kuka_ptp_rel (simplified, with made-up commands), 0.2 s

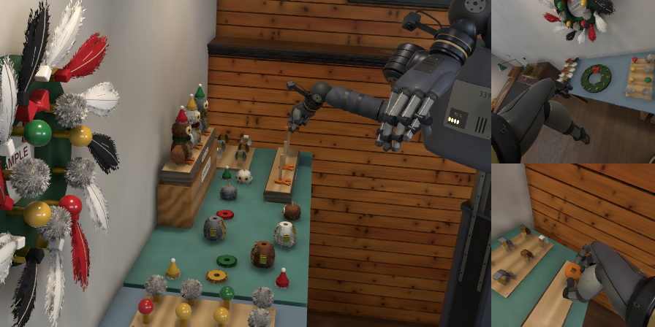R joints -49 18 80 95 26 -63 74, -41 -774 127, 30 -24 -92, -61 -80 1, 19, tips 17 23 107, 17 69 108, 7 44 67, -10 42 60, -21 40 54. L joints 103 37 -70 102 72 -98 60, 554 134 482, 0 0 -100, -100 0 0, 96, tips 15 12 123, 21 -106 124, 4 -106 125, -13 -107 122, -28 -104 102. Torso joints 786. Base. Camera 1332 672 775, -59 -72 -37, -79 62 5

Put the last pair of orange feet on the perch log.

R: PTP_REL {A1 0.32, A2 -0.07, A3 -0.30, A4 -0.37, A5 -0.32, A6 0.43, A7 -0.02}
R: GRIP(16.1)
